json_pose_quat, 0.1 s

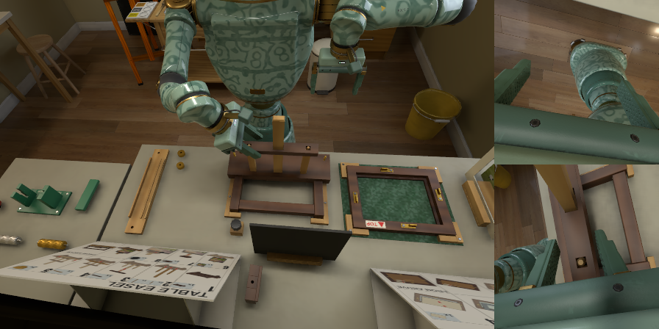R 555 44 1047, -14 57 -81, 99 0 -17, 46. L 328 252 1044, 0 0 -100, 0 -100 0, 110. Base. Camera 991 116 1584, -57 -13 -81, -12 99 -8
{"right": {"position": [0.555, 0.044, 1.047], "rotation": [0.271, -0.689, -0.655, -0.154], "gripper": 0.046}, "left": {"position": [0.328, 0.252, 1.044], "rotation": [0.002, 1.000, 0.001, -0.001], "gripper": 0.110}, "base": [0.000, 0.000, 0.000]}

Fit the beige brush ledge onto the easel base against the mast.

{"right": {"position": [0.555, 0.040, 1.052]}, "left": {"position": [0.329, 0.239, 1.040], "gripper": 0.074}}
